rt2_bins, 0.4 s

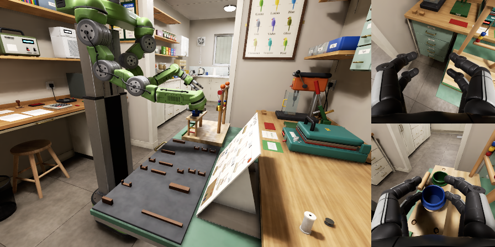R 483 161 203, -33 86 -40, 93 36 0, 42, tips 18 -29 147, 18 29 146, -18 30 147, -18 -30 147. L 382 510 280, 74 35 -57, 42 -91 0, 60, tips 18 38 147, 18 -38 147, -18 -38 146, -18 38 147. Base. Camera 844 -843 462, -37 87 -33, 91 40 3

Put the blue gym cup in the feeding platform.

0 127 128 120 128 128 128 170 128 128 128 128 128 128 128 127 127 128 129 128 128 128 128 128 128 128 133 128 128 128 128 128 128 128 128 128 128 128 128 128 128 128
